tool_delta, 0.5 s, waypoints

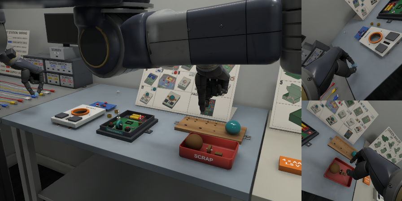R 151 228 645, 0 100 0, 48 0 88, 13, tips 15 27 124, 15 67 126, 6 44 74, -10 40 66, -21 39 60. L -453 274 928, 0 100 4, -69 3 -72, 1, tips 15 -35 124, 16 -59 125, 6 -44 67, -10 -41 59, -21 -40 53. Base. Camera 382, 0 32 95, 100 0 0

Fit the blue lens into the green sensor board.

R499500500500500500499t500501500i500499500m500499499r500500500l500500500 L595419497506494490499t501490497i501509496m500499496r500499498l500499498 B500500500
